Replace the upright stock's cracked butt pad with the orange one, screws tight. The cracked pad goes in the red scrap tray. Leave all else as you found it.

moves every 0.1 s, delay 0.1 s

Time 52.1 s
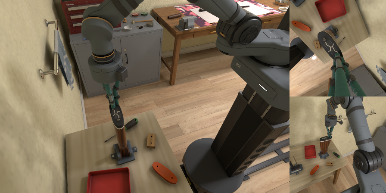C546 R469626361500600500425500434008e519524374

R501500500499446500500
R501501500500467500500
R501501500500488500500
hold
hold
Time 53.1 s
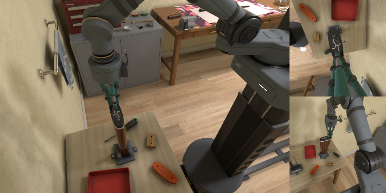C546 R469626361500600500422500438014e519524374

R500500500500558500500
R500500500501558500500
R499499500501558500500
R499500500501558500500
R500500500500558500500
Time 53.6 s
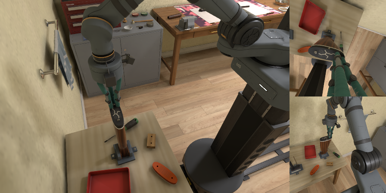C546 R469626361500600500409500541014e519524372

R500500500500558500500
R500500500501558500500
R500500500501558500500
R500500500501558500500
R500500500501558500500
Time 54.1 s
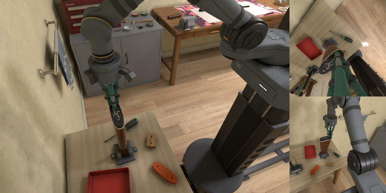C546 R469626361500600500494500600014e519524369

R500500500501558500500
R500500500501558500500
R500500500501558501500
R500500500501558501500
R500500499500558500500
